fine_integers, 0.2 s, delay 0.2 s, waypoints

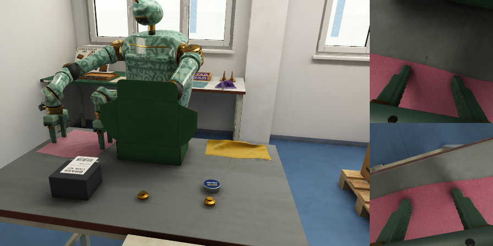R 605 -161 795, -1 -1 -100, -95 -30 1, 60. L 535 65 794, -1 0 -100, 96 29 -1, 60. Base. Camera 1316 905 1296, -82 -46 -34, -50 87 2
60484,-16080,79458,25239,-18552,-18,5966,53534,6516,79354,-18644,-25216,117,5968,0,0,0

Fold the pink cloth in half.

60475,-16155,78926,25337,-18652,11,4963,53467,6539,78899,-18788,-25218,21,4976,10,-45,-3
